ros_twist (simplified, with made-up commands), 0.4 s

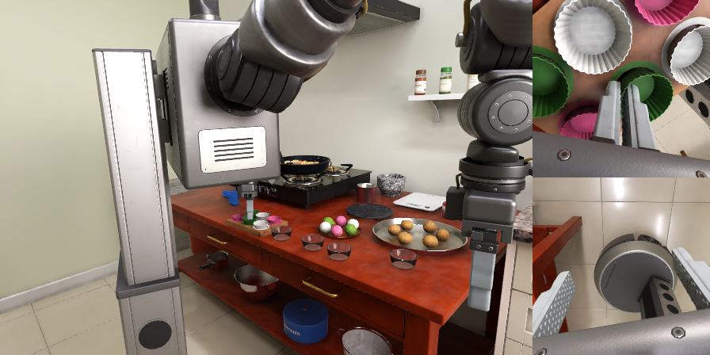R 281 -462 224, 1 1 -100, -82 -57 -1, 92. L 255 419 41, -9 -21 -97, -41 -88 23, 5. Base. Camera -104 -727 451, 34 91 -21, 93 -36 -4

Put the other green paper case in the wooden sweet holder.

right_twist: {linear: {x: 0.000, y: 0.000, z: 0.000}, angular: {x: 0.00, y: 0.00, z: 0.00}}
right_gripper: {position: 0.092}
left_twist: {linear: {x: 0.000, y: 0.001, z: -0.001}, angular: {x: 0.00, y: 0.00, z: 0.00}}
left_gripper: {position: 0.016}
cmd_vel: {linear: {x: 0.000, y: 0.000}, angular: {z: 0.000}}
